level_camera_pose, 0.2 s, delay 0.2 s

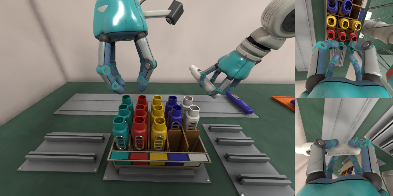R 217 173 321, -24 91 33, -38 22 -90, 37, tips 0 -27 122, 24 0 122, 0 24 122, -26 0 122. L -32 91 188, 9 99 -14, 80 -15 -58, 40, tips 0 27 123, 27 0 123, 0 -27 123, -28 0 123. Base. Head 0 34. Camera 305, 0 56 83, 100 0 0
R554543330476591533462522410037t500500500i500500500m500500500r500500500 L492523297509599486580485442040t500500500i500500500m500500500r500500500 B500500500 E500500

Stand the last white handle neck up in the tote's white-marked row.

R531532325456578544482540410022t500514494i478500489m500479490r521500491 L490508320534586461590459487040r501500500
